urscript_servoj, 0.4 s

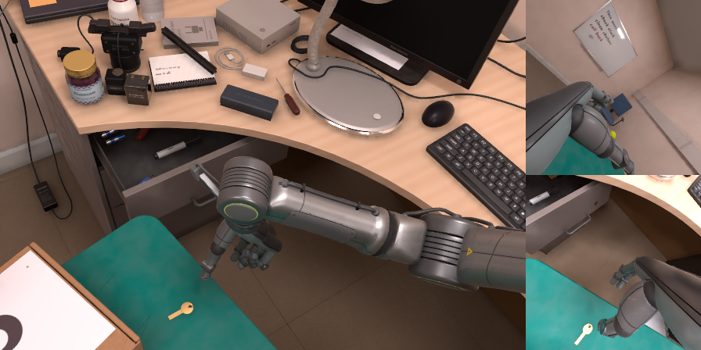R joints 17 28 91 25 -111 130, 581 -436 772, 31 43 -85, -49 -69 -53, 76, tips 18 9 148, 28 103 149, 7 103 149, -12 48 79, -26 46 71. L joints -5 15 114 -16 -17 118, 629 331 992, 84 -55 5, -54 -84 -6, 114, tips 18 13 147, 25 -124 148, 5 -124 149, -15 -125 145, -33 -123 122. Torso joints 776. Camera 490 -29 1622, 6 -59 -80, -97 -21 8
servoj([0.3039, 0.4866, 1.5947, 0.4309, -1.9356, 2.2652]) # right
rq_move(86) # right
set_thumb([0.018, 0.009, 0.148]) # right
set_index([0.028, 0.103, 0.149]) # right
set_middle([0.007, 0.103, 0.149]) # right
set_ring([-0.012, 0.048, 0.079]) # right
set_little([-0.026, 0.046, 0.071]) # right
servoj([-0.0793, 0.2551, 1.9972, -0.2722, -0.3016, 2.0674]) # left
rq_move(0) # left
set_thumb([0.018, 0.013, 0.147]) # left
set_index([0.025, -0.124, 0.148]) # left
set_middle([0.005, -0.124, 0.149]) # left
set_ring([-0.015, -0.125, 0.145]) # left
set_little([-0.033, -0.123, 0.122]) # left
set_torso([0.776])

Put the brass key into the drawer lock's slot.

servoj([0.3256, 0.4111, 1.4989, 0.3219, -1.8827, 2.2166]) # right
rq_move(54) # right
set_thumb([0.018, 0.002, 0.148]) # right
set_index([0.028, 0.109, 0.149]) # right
set_middle([0.007, 0.109, 0.149]) # right
set_little([-0.025, 0.047, 0.071]) # right
